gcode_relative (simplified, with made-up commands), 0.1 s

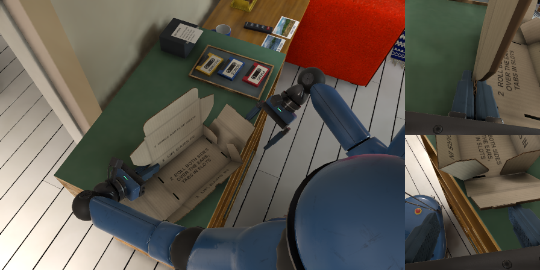R 378 -135 64, 19 69 -69, 98 -9 19, 94. L 529 161 43, 2 -92 -39, -100 -4 5, 6. Base. Camera 134 350 903, 37 -37 -85, -71 -70 0

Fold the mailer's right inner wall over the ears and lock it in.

T1 G91 G1 X0.2 Y13.2 Z2.4 A-4.1 B-2.4 C-2.6 S93.7
T2 G91 G1 X0.2 Y-0.6 Z-2.4 A1.6 B0.2 C0.4 S0.0
